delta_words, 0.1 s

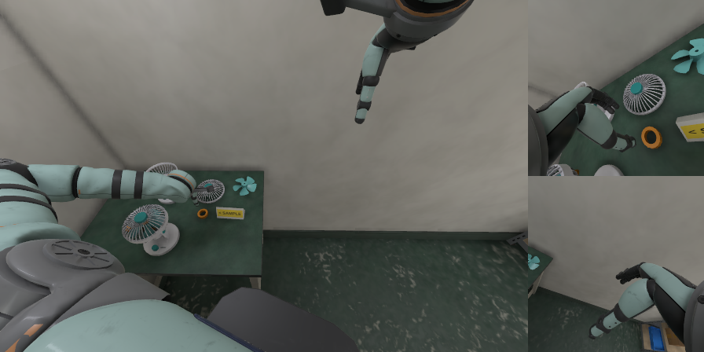R 152 134 280, 0 100 0, 38 0 93, 81, tips 13 -10 103, 18 89 104, 3 90 105. L -268 557 406, 0 100 0, 42 0 -91, 54, tips 12 -6 104, 18 -73 105, 4 -72 105. Base. Camera 666, -1 74 67, 100 2 0

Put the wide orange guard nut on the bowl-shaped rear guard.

R right 0 tipaway 0 L right 8 down 34 near 9 ccw 9 open 1t500501500i500501500m500501500 B500500500
